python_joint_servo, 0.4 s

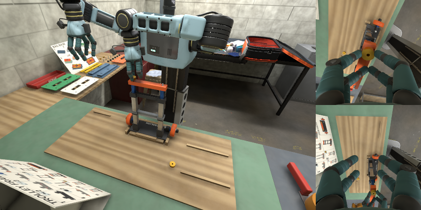R joints 120 43 -96 94 113 -103 -141, 463 -189 440, -1 0 -100, -97 -23 1, 40, tips 18 -28 131, 19 28 131, -19 28 131, -19 -28 131. L joints 109 20 -90 102 -70 97 -67, 383 21 364, -4 7 -100, -87 -50 0, 22, tips 19 18 130, 19 -20 131, -19 -7 127, -19 7 127. Torso joints 809. Base. Camera 876 408 652, -71 -39 -58, -50 86 3
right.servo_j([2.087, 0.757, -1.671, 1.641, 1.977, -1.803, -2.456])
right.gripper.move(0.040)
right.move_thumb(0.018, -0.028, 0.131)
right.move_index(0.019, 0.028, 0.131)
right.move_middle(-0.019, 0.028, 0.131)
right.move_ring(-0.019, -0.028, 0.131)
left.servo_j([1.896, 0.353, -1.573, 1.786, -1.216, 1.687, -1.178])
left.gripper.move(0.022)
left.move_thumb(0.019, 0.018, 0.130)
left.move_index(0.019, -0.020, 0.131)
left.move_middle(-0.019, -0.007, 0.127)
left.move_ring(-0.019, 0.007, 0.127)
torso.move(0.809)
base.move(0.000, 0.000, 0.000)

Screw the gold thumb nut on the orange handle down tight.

right.move_thumb(0.018, -0.028, 0.132)
right.move_middle(-0.019, 0.029, 0.131)
left.servo_j([1.819, 0.353, -1.496, 1.790, -1.357, 1.733, -2.241])
left.gripper.move(0.007)
left.move_thumb(0.019, 0.010, 0.128)
left.move_index(0.019, -0.004, 0.126)
left.move_middle(-0.019, -0.006, 0.126)
left.move_ring(-0.019, 0.006, 0.126)
